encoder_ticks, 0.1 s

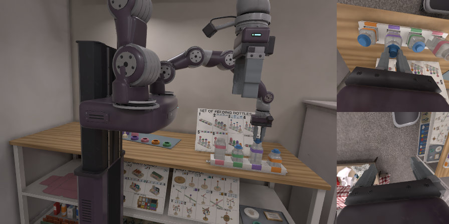R joints 12 -9 19 116 0 54 -12, 332 -247 440, 0 0 -100, 0 100 0, 94. L joints 13 61 18 56 -6 44 75, 567 325 173, 1 8 -100, -99 10 0, 23. Torso joints 864. Base. Camera 232 -681 455, -15 97 -17, 98 16 5
2188,1942,2269,3365,2048,2663,1908,94,2200,2737,2256,2681,1981,2552,2902,23,864,0,0,2048

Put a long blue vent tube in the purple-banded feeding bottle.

2188,1942,2269,3366,2048,2663,1908,94,2200,2753,2257,2672,1980,2542,2903,21,864,0,0,2048
